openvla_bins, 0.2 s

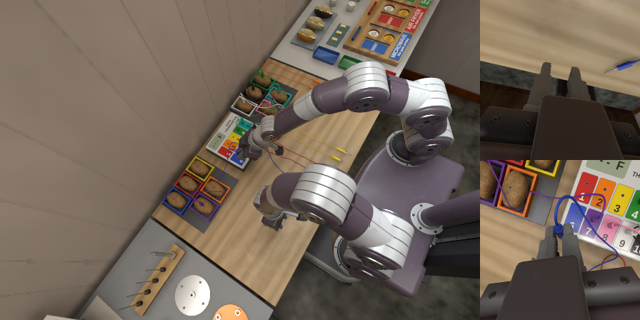R 6 -22 941, -40 32 86, 7 -92 38, 11. L 141 211 875, 30 46 84, 47 -84 29, 26. Base. Camera 1017, -12 -38 -92

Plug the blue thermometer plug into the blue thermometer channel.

123 119 138 132 114 138 0 128 128 128 128 128 128 69 128 128 128
